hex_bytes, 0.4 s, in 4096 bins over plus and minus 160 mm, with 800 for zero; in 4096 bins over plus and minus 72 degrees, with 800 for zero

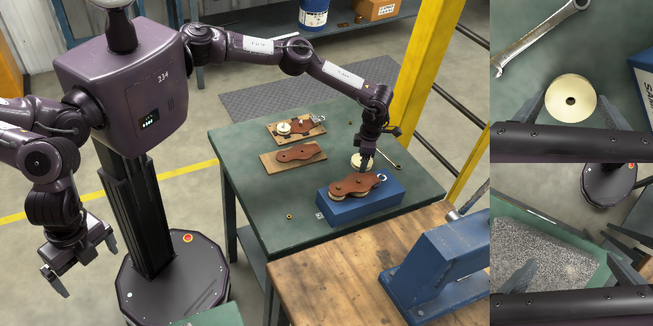R -316 735 412, 0 100 0, 61 0 79, 110. L 413 1041 1010, 0 100 0, -17 0 -98, 82. Base. Camera 1058, 0 72 69, 100 0 0

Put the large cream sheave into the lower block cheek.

8008008008008008000008027F57DB7FE7FC800681800800800
